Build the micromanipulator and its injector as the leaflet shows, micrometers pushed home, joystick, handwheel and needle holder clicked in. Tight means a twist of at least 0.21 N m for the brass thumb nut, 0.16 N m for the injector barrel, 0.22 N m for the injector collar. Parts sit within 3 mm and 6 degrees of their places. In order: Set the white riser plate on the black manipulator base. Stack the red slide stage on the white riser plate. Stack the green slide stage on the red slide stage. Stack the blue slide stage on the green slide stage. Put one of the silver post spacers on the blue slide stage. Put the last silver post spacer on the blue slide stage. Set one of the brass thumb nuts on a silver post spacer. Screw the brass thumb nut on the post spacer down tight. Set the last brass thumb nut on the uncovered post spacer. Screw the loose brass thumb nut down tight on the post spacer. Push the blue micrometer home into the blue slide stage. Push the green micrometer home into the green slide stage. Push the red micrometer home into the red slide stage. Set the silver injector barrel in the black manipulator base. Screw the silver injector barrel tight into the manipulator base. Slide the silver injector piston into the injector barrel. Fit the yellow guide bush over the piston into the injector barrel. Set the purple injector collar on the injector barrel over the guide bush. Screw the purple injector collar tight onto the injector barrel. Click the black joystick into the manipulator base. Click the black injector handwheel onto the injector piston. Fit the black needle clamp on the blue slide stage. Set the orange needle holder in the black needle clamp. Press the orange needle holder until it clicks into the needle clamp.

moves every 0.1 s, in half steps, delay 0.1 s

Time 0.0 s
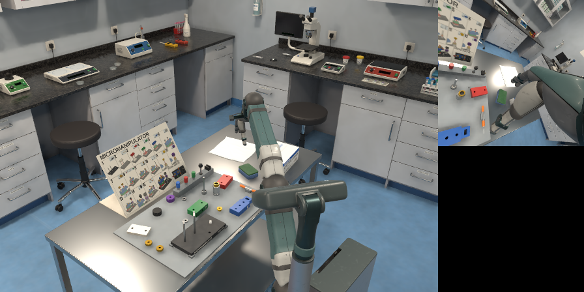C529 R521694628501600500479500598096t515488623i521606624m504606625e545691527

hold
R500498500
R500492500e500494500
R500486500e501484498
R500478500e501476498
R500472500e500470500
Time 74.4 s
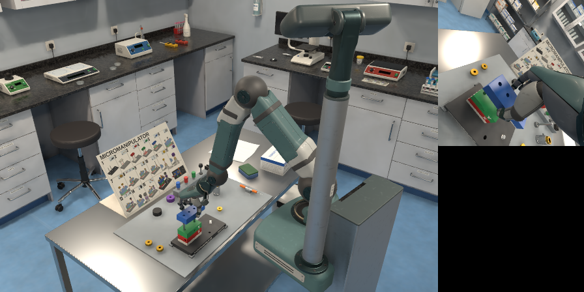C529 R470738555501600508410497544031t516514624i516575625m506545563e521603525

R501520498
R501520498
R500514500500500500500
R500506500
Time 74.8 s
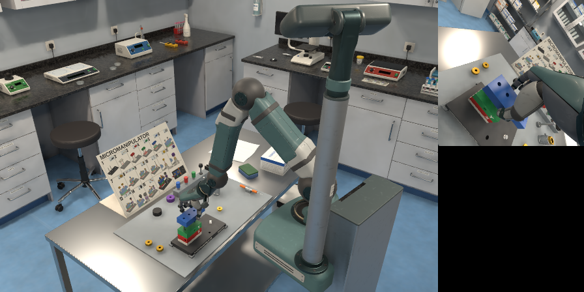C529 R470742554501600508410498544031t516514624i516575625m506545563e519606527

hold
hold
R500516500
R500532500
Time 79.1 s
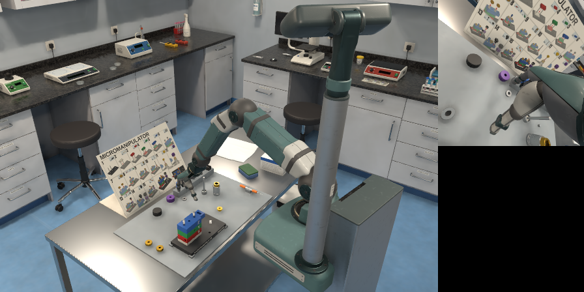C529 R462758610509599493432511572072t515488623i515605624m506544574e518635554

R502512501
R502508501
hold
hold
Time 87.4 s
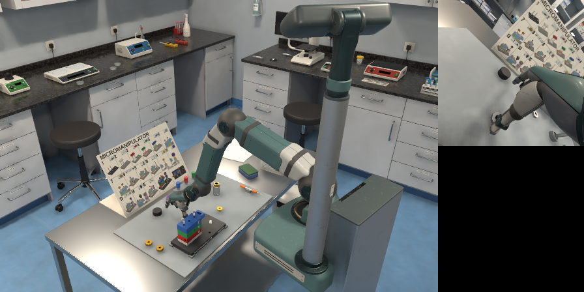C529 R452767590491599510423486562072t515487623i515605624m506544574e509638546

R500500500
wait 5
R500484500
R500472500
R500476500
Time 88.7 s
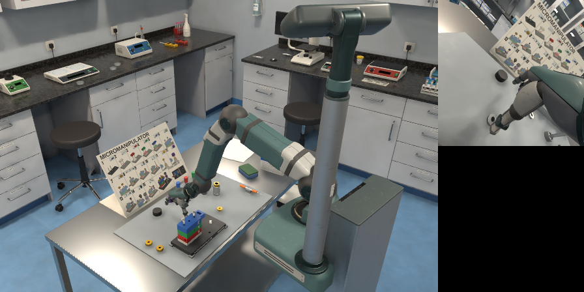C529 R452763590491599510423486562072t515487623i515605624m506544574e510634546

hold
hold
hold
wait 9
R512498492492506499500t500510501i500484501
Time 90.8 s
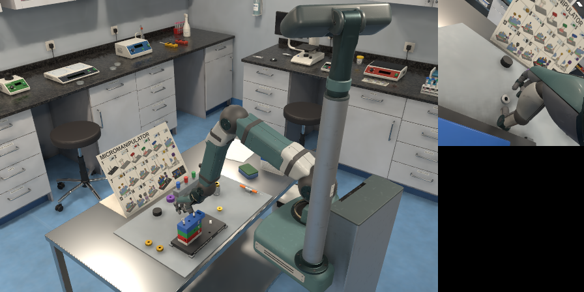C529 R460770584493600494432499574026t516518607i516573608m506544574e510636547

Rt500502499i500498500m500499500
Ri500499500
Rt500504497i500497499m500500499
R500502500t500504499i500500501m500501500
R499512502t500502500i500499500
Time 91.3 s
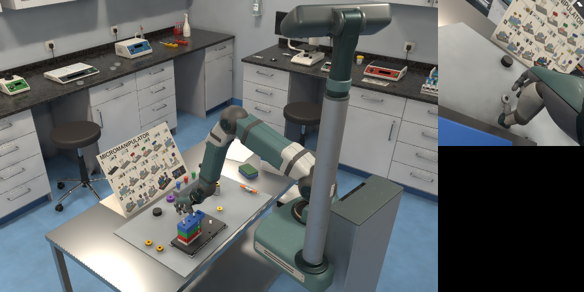C529 R460770584493600494432499574022t516521606i517570607m506544573e510636547

R499522502t501501500i500501500m500500501
R499524502i500501500
R500520500
R500512500500500500500
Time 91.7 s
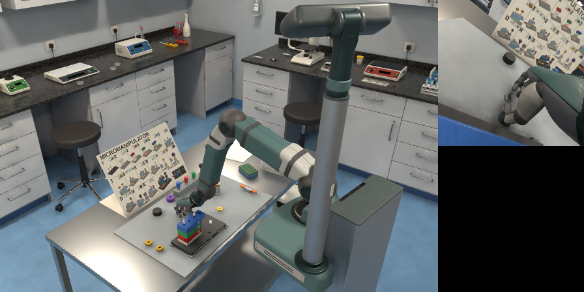C529 R460775584493600494432500574021t517522606i517572607m506544574e509640548

hold
hold
Rt500505500i500495500
hold
hold
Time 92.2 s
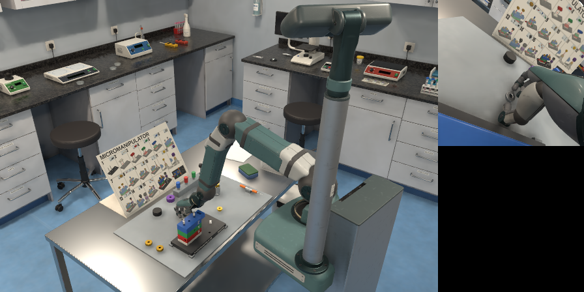C529 R460775584493600494432500574018t517523606i517568607m506544574e509640548

Ri500495500
hold
Rt500498500i501495500
Ri501495500
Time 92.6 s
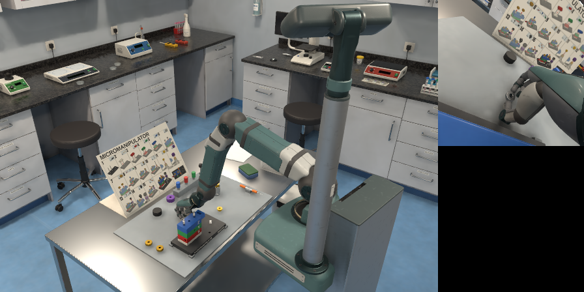C529 R460775584493600494432500574014t517525606i518564607m506544574e509640548

hold
Ri500495501
hold
Ri500495500
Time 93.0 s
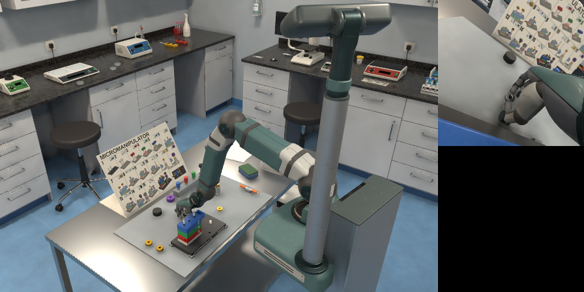C529 R459775584493600495432499574013t517523606i518560608m506544574e509640548

Ri501495500
Ri501495500
Ri500499500
Rt500502500i500498499m500500499
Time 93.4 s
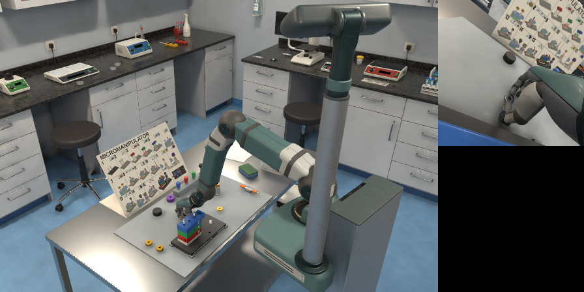C529 R459775584493600495432499574012t517523606i519556608m506544574e509640548

Rt500504500i500497498m500500497
R503488497
R502460496t500503499i501496498m500500497
R500422489500498500500m500500497
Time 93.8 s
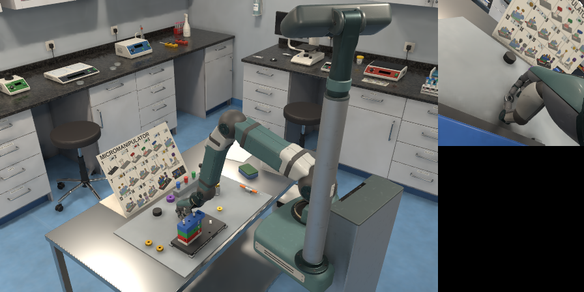C529 R460773584493600494432500574010t517525607i518557608m506544572e510637547

R503392473500496500500t500500499i501497498m500500497
R506380450500492500500m500500497
R508386425498490499500
R509402402498486499500t499501500i500496499
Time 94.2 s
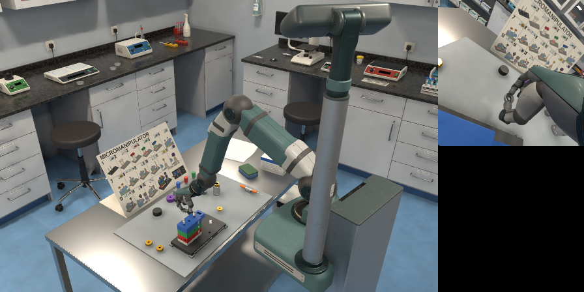C529 R460751577493600495429499571011t517525606i519557608m506544568e516616538

R510420385499480497500t499502500
R510446383499480497500t500502499i501496498m500500499
R510478394498482499500t500503499m500500498
R504504424498486499500
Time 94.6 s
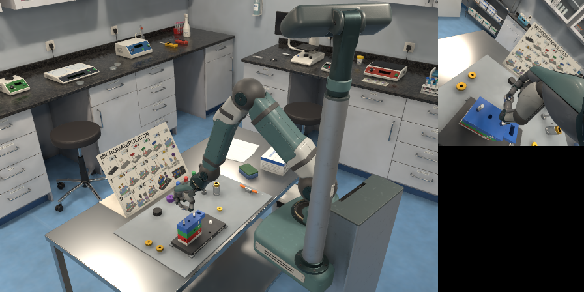C529 R463737555494600494421499561010t517525606i519557609m506544567e520603525

R499514461m500501498
R497514486t499501499
R497510497t500500499i500496498m500500501
R499506497
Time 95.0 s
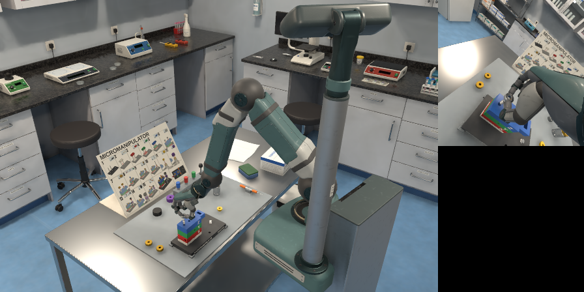C529 R463739548495600493418500558010t517526607i519557609m506545565e518604523

Rm500499502
R500502500m500500502
hold
hold
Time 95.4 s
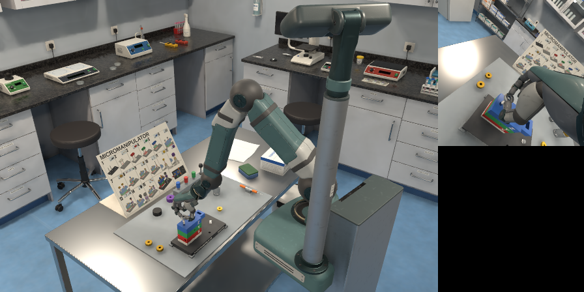C529 R463740547495600493418500558010t518525606i519557609m506544567e518605523

hold
R500508500502498501500
R501516503503496499500
R501518503
R499514502
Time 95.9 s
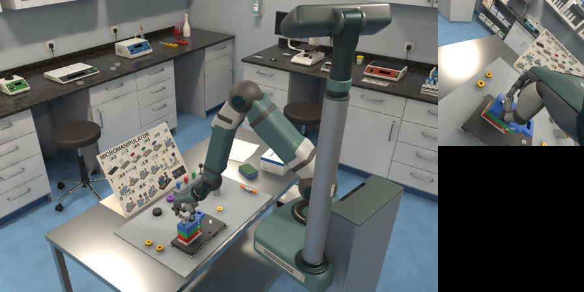C529 R463742548496600494417500556010t518525606i519557609m506544568e516607524

hold
hold
hold
R502510501
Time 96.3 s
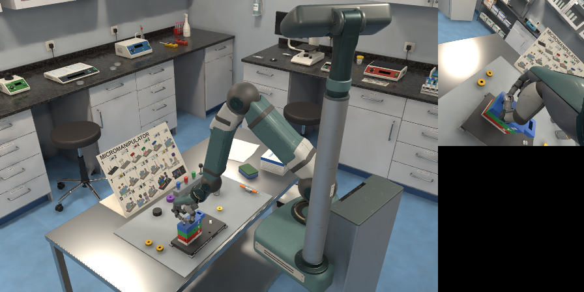C529 R463743548496600494417500556010t518525606i519557609m506544568e516607525

R502522501
R500522500
R500516500
R500512500
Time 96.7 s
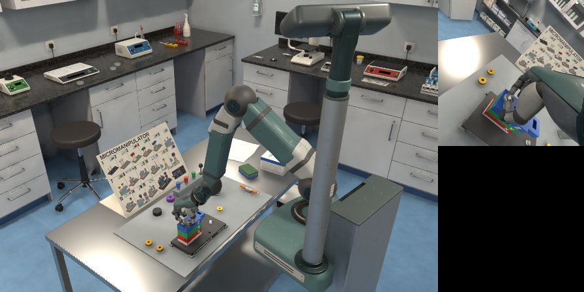C529 R463747548496600494417500556010t518525606i519557609m506544568e513610526

R500512500
hold
hold
hold
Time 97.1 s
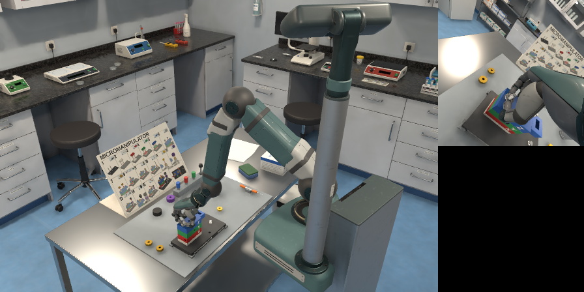C529 R463748548495600494417500556010t518525606i519557608m506544568e513612526

Rt499500500i500498499
Rt500500501i500499500
Rt500498500i500502500
Rt500496500i500505500
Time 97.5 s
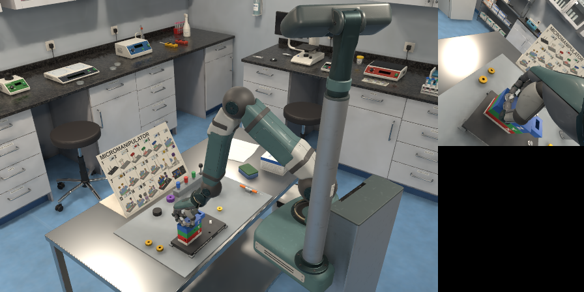C529 R463748548496600494417500556012t518524607i518557608m507544568e513612526

Rt498493500i499514499m500500502
Rt498492501i498516499m500499504
Rt498493500i498514499m500499505
Ri499503500m500500504
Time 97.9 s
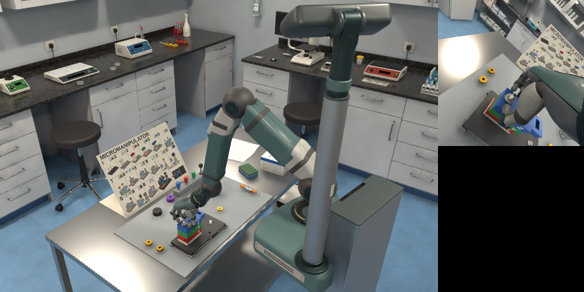C529 R463748548496600494417500556028t516516607i517574607m506543572e513611526

Ri500498500
hold
Ri500498500m500500501
hold
Rt500499499
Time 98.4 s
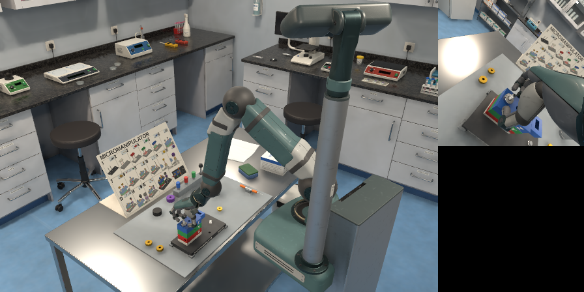C529 R463748548496600494417500556026t516516607i517571607m506544574e513611526

hold
hold
Rt500499499
hold
Rt501500499
hold
hold
hold
R500502500
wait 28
R500484500
R499454502
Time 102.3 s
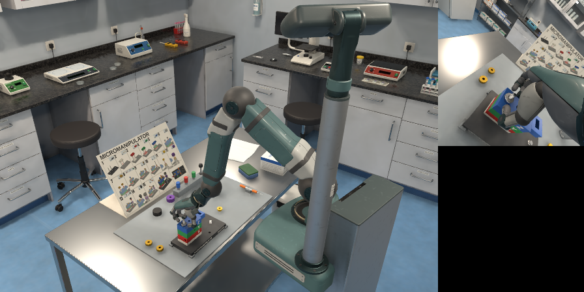C529 R463746548496600494417500556025t516517607i517571607m506544574e513611526

R499442528498510504500t500501500
R502458572493528510500t501505500
R501490611490542513500t501506500
R499518632487546514500t500505500
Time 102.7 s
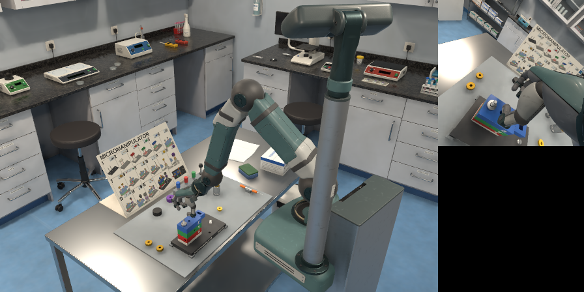C529 R463739560489599491428498570022t517521607i517571607m506544574e519607529

R500536634490544513500
R502546633492542514500t500501500
R503552632492540514500
R503556632494538515500
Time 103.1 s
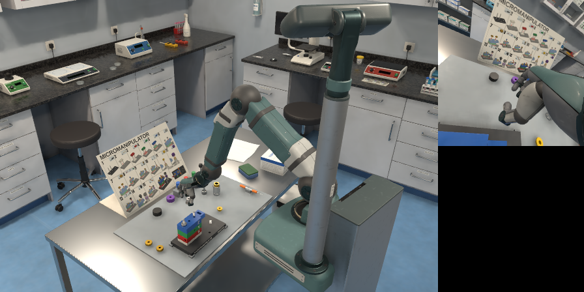C529 R462749590475596489456499590019t517523607i517571607m506544574e519619543

R504558630493536517500
R505562628495536517500
R504564614496532516500
R503564595496526514500
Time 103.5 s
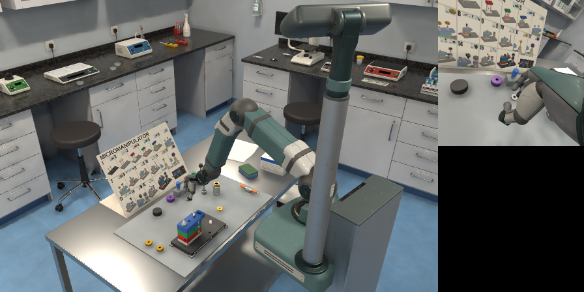C529 R461762614462592492478500598019t517523607i517571607m506544574e519637556

R505554565497518512500
R506538533500510506500
R504522510
R504514502
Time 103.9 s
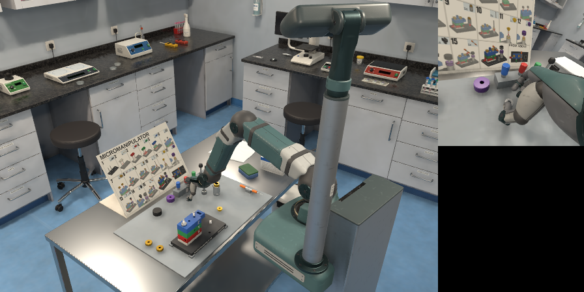C529 R461769620458591493485500599019t517523607i517571607m506544574e519647560

R502508501
hold
hold
hold
R501514498t500498500i500501501
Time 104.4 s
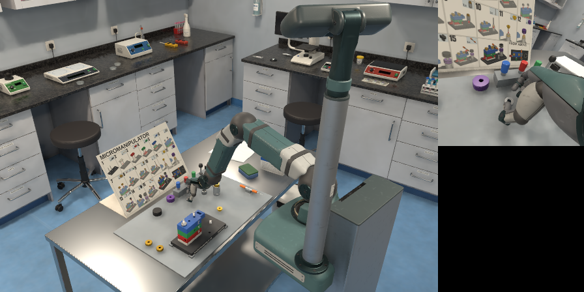C529 R462770621458591494484500599019t517523607i517571607m506544574e519648560

R502526496
R501528498t500499500i500501500
R500520500
hold
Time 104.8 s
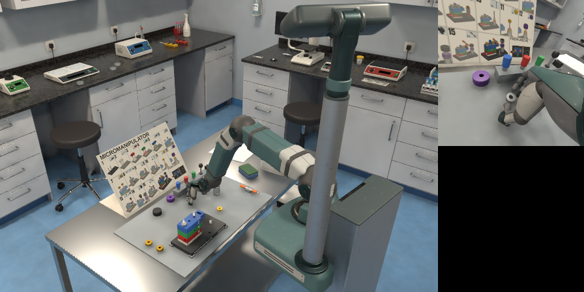C529 R462774620458591494484500599021t517522606i517572607m506544574e519652561

hold
hold
Rt500505500i500495500
hold
hold
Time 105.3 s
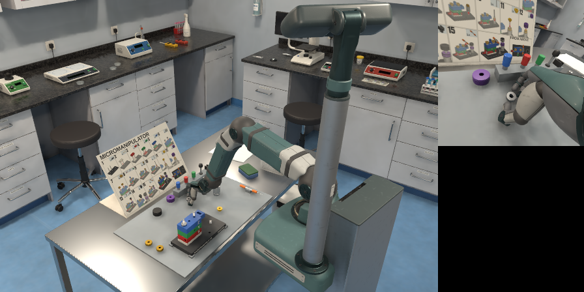C529 R462774620458591493484500599016t518524606i517568607m506544574e519652561

R499504502i501495500
hold
Rt499498500i500495500
Ri500495500
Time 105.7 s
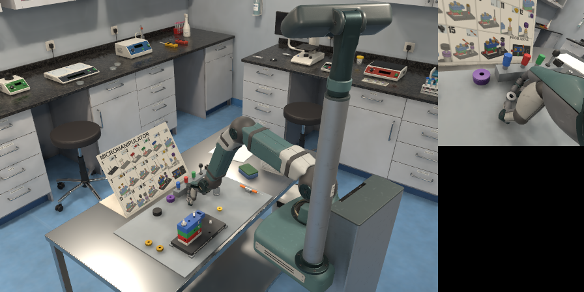C529 R462774620458591493484500599014t518525606i518564607m506544574e519652561

Ri500495500
Ri500495500
Ri500495500
Ri500495500
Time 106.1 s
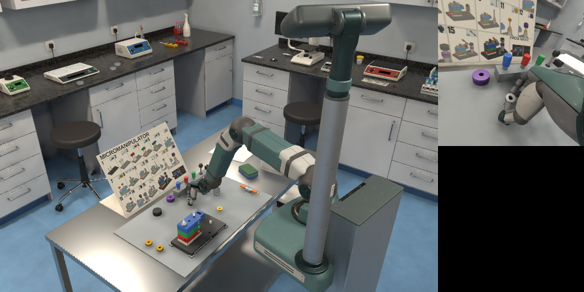C529 R462774620458591494484500599013t517523606i518558608m507544574e519652561

Ri500495500
Ri500499500
Rt499502500i500499499m500500499
Rt500504499i501498498m500500497
hold
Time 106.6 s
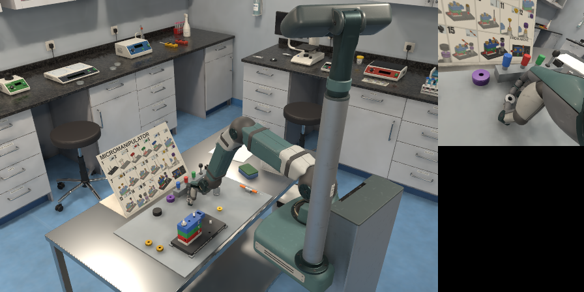C529 R462775620458591493484500599011t518525606i519557608m507544572e519652561

R502492496t499503500i500496499m500500497
R503468488m500500497
R505442463500496500500m500500497
R511426427500492500500t500500499i501497498m500500497
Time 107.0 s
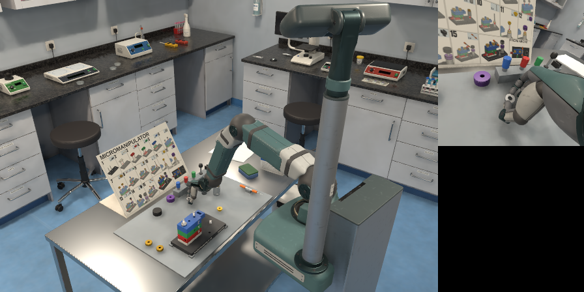C529 R462769617458591493484500599010t517526607i518557609m507544569e519645559

R517422399500490500500
R520424387500488500500t500501499i501496498
R518426380498488499500m500500499
R518430375498486499500t499502499i500496498
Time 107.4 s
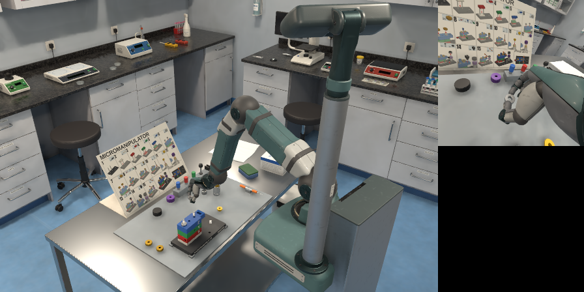C529 R466753595459591491476499597010t518525606i519557608m507544567e520624550

R520432371498484499500m500501498
R518436371498482499500
R516448379498482499500t500502499
R514466391498484499500m500500499
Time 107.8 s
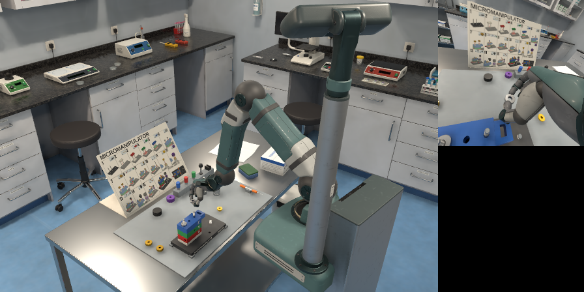C529 R472739567461591485464499593011t518525607i518557608m507545565e523608536

R509486421498488499500
R502502460
R497510486i501496498
R495510496t499500499i501497498m500500501
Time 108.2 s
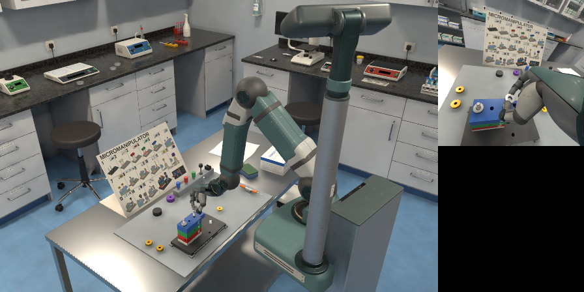C529 R472739560461591483460500592010t518525607i518557609m507545565e522606532

R497508497m500500502
R499504497500500500500m500499503
R500502500
hold
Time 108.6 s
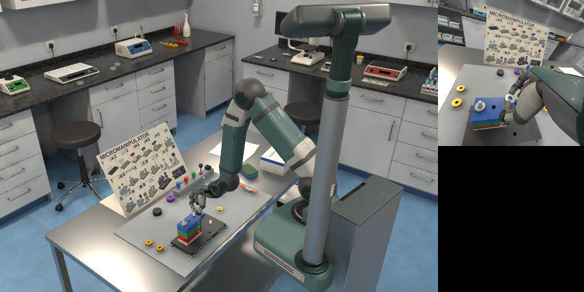C529 R472740559461591483460500592011t517525606i519557608m507544567e521607532

hold
hold
R500508500
R499516502
R499516502
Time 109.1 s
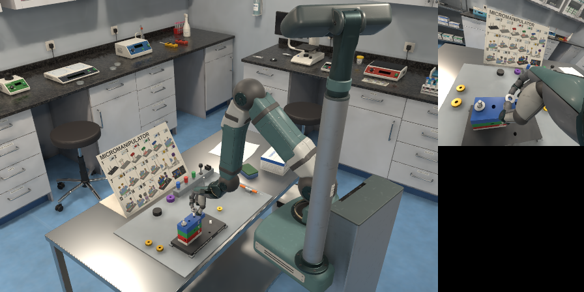C529 R472742559461591483460500592011t517525606i519557608m507544568e520609533

R499512502
R500506500
hold
hold
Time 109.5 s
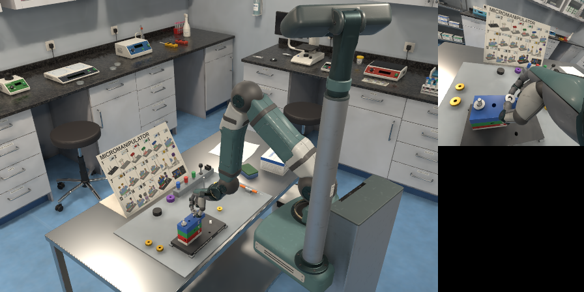C529 R472743559461591483460500592011t517525606i519557608m507544568e519610534

R500512500
R500522500
R500522500
R500516500
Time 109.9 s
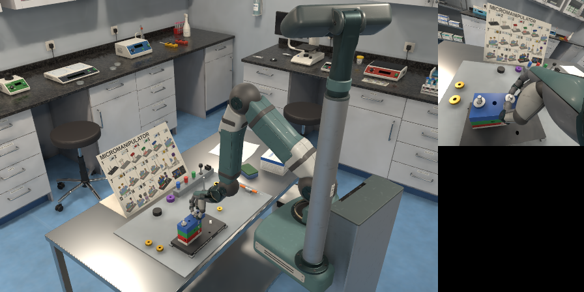C529 R472747559461591483460500592011t517525606i519557608m507544568e517613535

R500512500
R500510500
hold
hold
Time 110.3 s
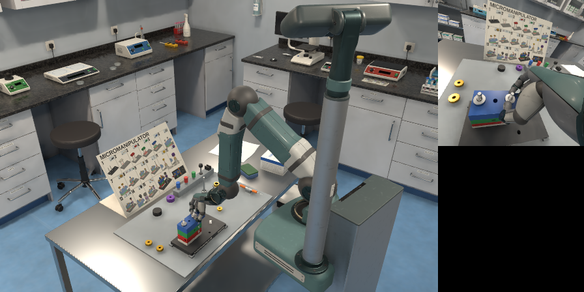C529 R472748559461591483460500592011t517525606i519557608m507544568e516615536

R502502501
hold
Rt500501500i500498499
R500502500i500499500
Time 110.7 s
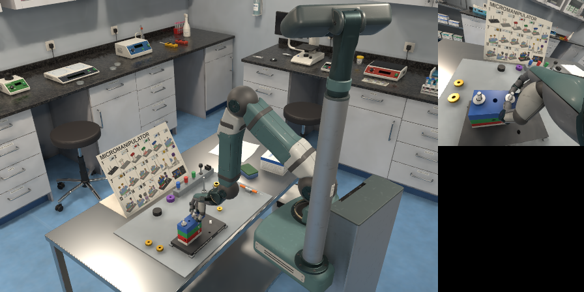C529 R472748559461591483460500592011t518525606i519557608m507544568e516615536

Rt499499500i500501500
Rt499496501i500503500
Rt499494500i500506500
Rt499492501i498515499m500500503
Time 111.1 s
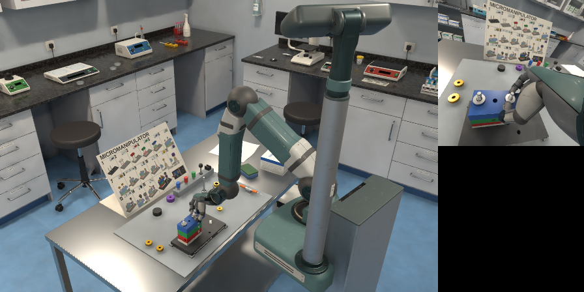C529 R472748560461591483460500592015t517522606i519560608m507544568e516615536

Rt498492501i498512500m500500505
Rt498494501i499507500m500500505
R501500498t497495500
R503488499m500500502
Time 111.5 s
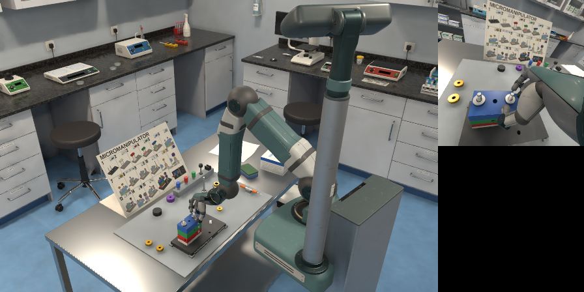C529 R472748560461591483460500592026t516516607i517571608m507543573e516614536

R502474501
R499464502t500502499
R500466500t502507499
R501480498t503509499
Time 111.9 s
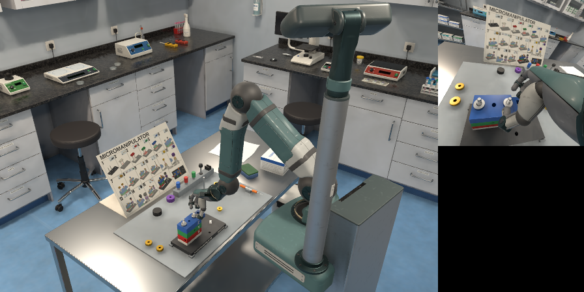C529 R472741559461591483460500592024t516518607i517571608m507543574e520609534

Rt502507500
hold
Rt500501500
hold
Rt500498503i499503506m499500505
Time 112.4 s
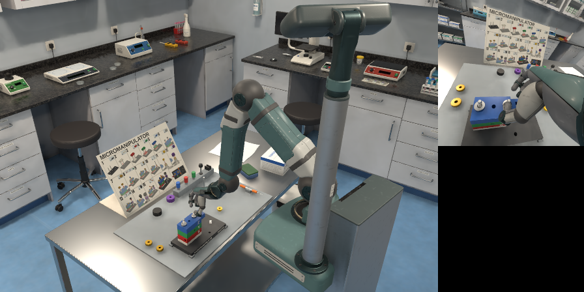C529 R472741559461591483460500592019t517523607i517571608m507543574e520608533

Rt501489513i500514515m499502521
Rt501477517i501527516m498522542
Rt500470512i504528509m500555544
Rt499476504i505515502m501553528
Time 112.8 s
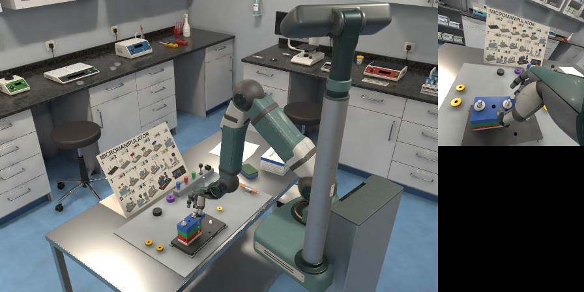C529 R472741559461591483460500592065t518501624i518599625m504565617e520608533

Rt498487499i506506499m502540508
Rt498495499i504502500m501518500
hold
hold
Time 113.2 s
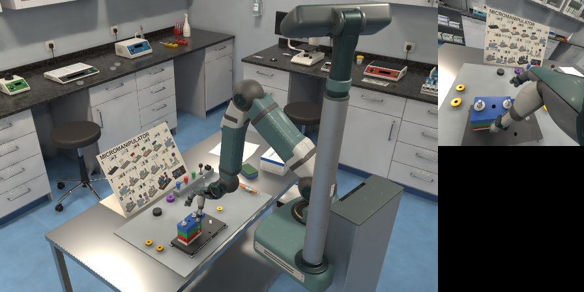C529 R472741559461591483460500592096t515488623i524604625m506605626e520608533

hold
Ri500501500
R498494499500498500500t500505501i500493501m500494499
R490464498503494497500t500511501i500485501m500488499
R474438494505486493500t500515501i500486501m500488500
